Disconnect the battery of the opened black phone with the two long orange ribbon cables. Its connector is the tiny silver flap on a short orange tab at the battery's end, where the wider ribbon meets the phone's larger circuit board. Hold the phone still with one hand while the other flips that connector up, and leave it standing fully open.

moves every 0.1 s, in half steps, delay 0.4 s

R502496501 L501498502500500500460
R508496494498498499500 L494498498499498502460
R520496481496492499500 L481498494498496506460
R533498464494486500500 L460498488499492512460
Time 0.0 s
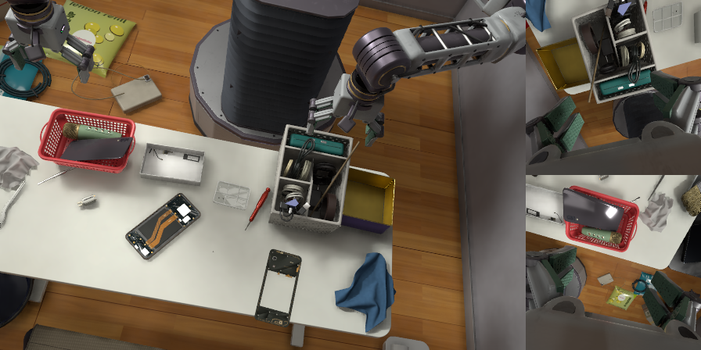C562 R431690399500600500401500515112e412645499 L573693378500600499401500514112e662648425

R545500446492482500500 L443500481497488516460
R558504431488478499500 L428504477496486520460
R565508421486474498500 L416506473495484524460
R568512418484470497500 L413510470495482526470e456516485
R568516416484470497500e536500433 L411512470494480527500
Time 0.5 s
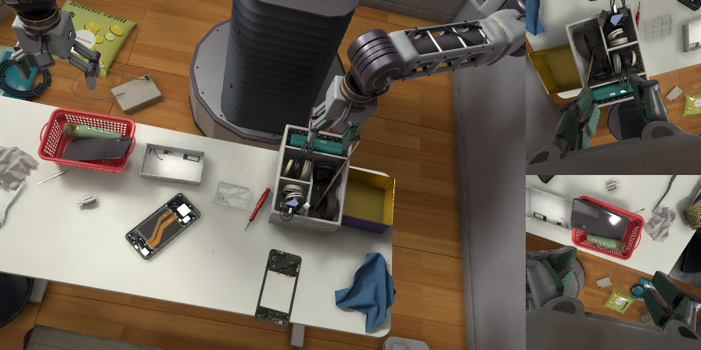C562 R437690392501600496400501506112e414645492 L565693375493600498401493508049e657650423

R566520417484472497500 L412516472494482527500
R566524417484470497500 L414522473495482526500
R565532419484470497500 L415526471495480526500
R565536421482472497500 L416532473494482527500e456530493
R562540422482472499500 L418536474494482527500
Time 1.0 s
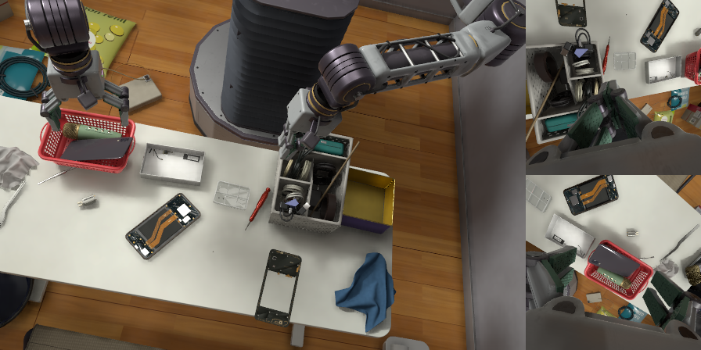C562 R454695369507599485402503479112e423646475 L541697367472596492405471493000e646655419

R562544424484470499500 L422540473494480527500
R561554428484470497500 L428552477494480527500
R558560431482472497500 L433558478492482527500
R553564440482472497500 L443564481493482525500
R548566449484474499500 L456566485495482524500e476552512
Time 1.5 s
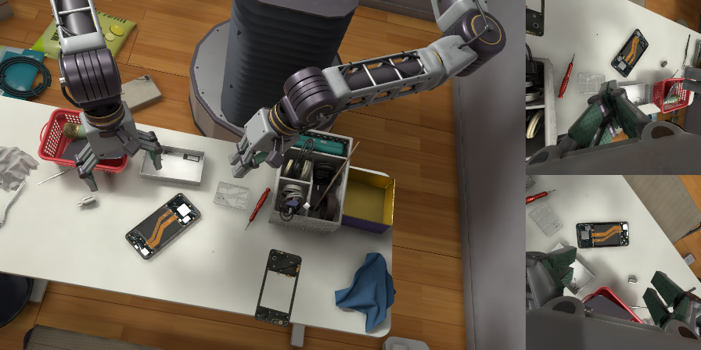C562 R470705349514596476411502455112e432649463 L520705360454587483415452480000e636661418

R540562464487480500500 L471562492496486520500e484544512
R531554478490486499500 L485554496496490515500e491536510
R520544489494490500500 L492544500497494510500
R512532495 L498530501
R507516498498500499500 L501516502
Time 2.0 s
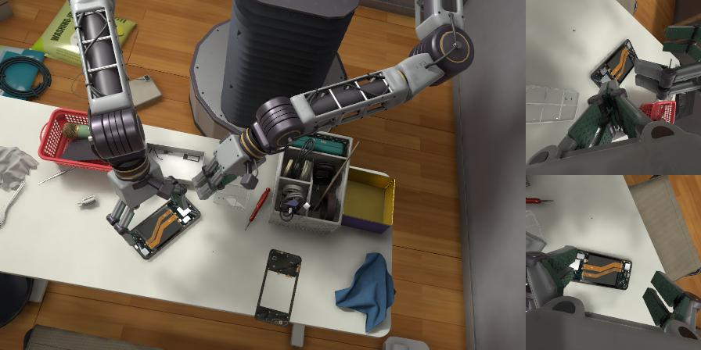C562 R484723333524592469425497434112e447660451 L504722354440575472432434470000e627674420

hold
hold
hold
hold
hold
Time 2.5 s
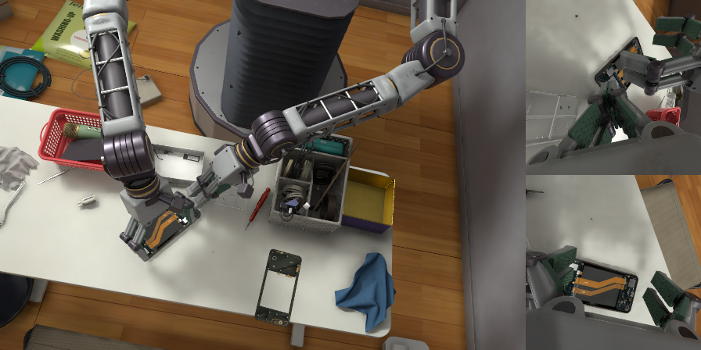C562 R488732330527591467429495430112e453666448 L502732354437571469437430468000e626681422

R503496503
R503494505 L501492502
R503494505
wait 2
L502498501
L499502498
L496508493
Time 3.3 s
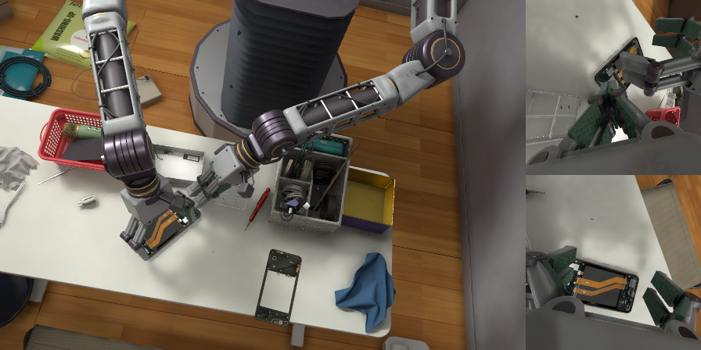C562 R489732330526591467429495430112e453666448 L502731354437571469437430468000e626680421

L495512490
L498512493498500501500
L501510498
L502508501
hold
hold
